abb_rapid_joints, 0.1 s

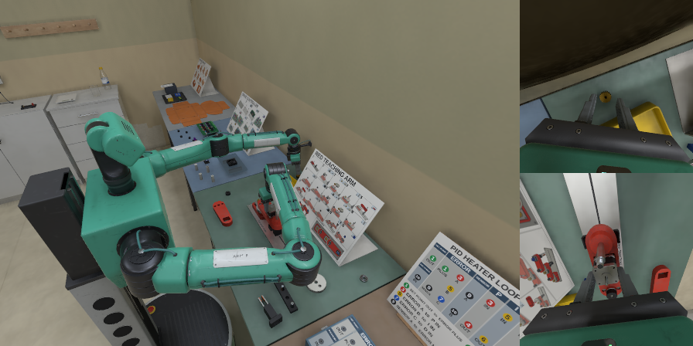R joints 86 23 -83 100 90 -85 -14, 557 2 921, 0 19 -98, -100 0 0, 42. L joints 83 20 -80 35 83 -77 -16, 854 272 848, 17 -10 -98, -51 -86 -1, 37. Torso joints 554. Base. Camera 183 -775 1713, 32 75 -58, 91 -42 -4
T_ROB_R: MoveAbsJ [86.2,23.3,-83.1,99.9,89.8,-85.4,-13.5], vmax, fine, tool0;
T_ROB_R: g_MoveTo 41.7;
T_ROB_L: MoveAbsJ [82.7,19.7,-80.0,34.9,82.7,-77.4,-16.4], vmax, fine, tool0;
T_ROB_L: g_MoveTo 37.1;
Set_torso [554.0];
Set_base [0.0,0.0,0.0];

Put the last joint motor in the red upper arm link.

T_ROB_R: MoveAbsJ [85.9,23.4,-83.2,100.0,89.5,-85.2,-13.4], vmax, fine, tool0;
T_ROB_R: g_MoveTo 31.7;
T_ROB_L: MoveAbsJ [82.7,19.7,-80.0,35.0,82.7,-77.4,-16.3], vmax, fine, tool0;
